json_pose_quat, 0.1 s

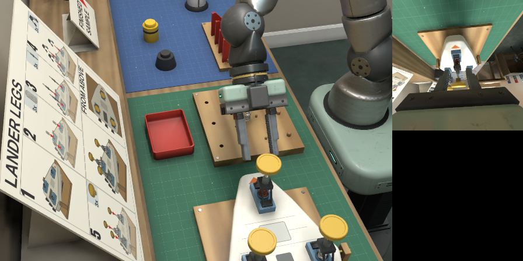R 406 272 154, 0 71 -71, -100 0 0, 40. Camera 641 798 796, -15 -67 -72, -98 21 1
{"arm": {"position": [0.406, 0.272, 0.154], "rotation": [0.270, -0.654, 0.652, 0.272], "gripper": 0.040}}

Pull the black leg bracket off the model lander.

{"arm": {"position": [0.408, 0.291, 0.133], "rotation": [0.270, -0.654, 0.652, 0.271]}}
